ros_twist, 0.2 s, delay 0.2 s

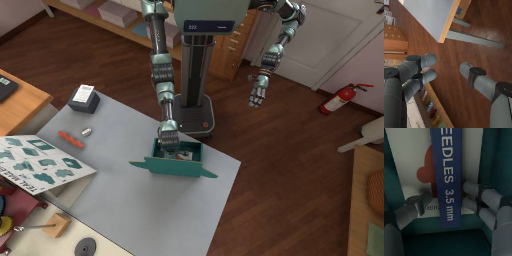R 632 -202 29, 8 -1 -100, 98 -16 8, 40, tips 0 -29 145, 12 28 147, -12 27 147. L 396 240 166, 72 -34 -60, -64 0 -77, 30, tips 0 24 146, 12 -23 147, -12 -23 147. Base. Camera 878 -177 914, -43 10 -90, 9 99 7

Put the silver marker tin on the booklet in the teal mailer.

right_twist: {linear: {x: -0.059, y: -0.004, z: 0.218}, angular: {x: 0.00, y: 0.00, z: 0.00}}
right_gripper: {position: 0.041}
right_thumb: {thumb_x: 0.000, thumb_y: 0.008, thumb_z: -0.001}
right_index: {index_x: 0.000, index_y: 0.000, index_z: 0.000}
right_middle: {middle_x: 0.000, middle_y: 0.011, middle_z: 0.000}
left_twist: {linear: {x: 0.000, y: 0.000, z: 0.000}, angular: {x: 0.00, y: 0.00, z: 0.00}}
left_gripper: {position: 0.030}
left_thumb: {thumb_x: 0.000, thumb_y: 0.000, thumb_z: 0.000}
left_index: {index_x: 0.000, index_y: 0.000, index_z: 0.000}
left_middle: {middle_x: 0.000, middle_y: 0.000, middle_z: 0.000}
cmd_vel: {linear: {x: 0.000, y: 0.000}, angular: {z: 0.00}}
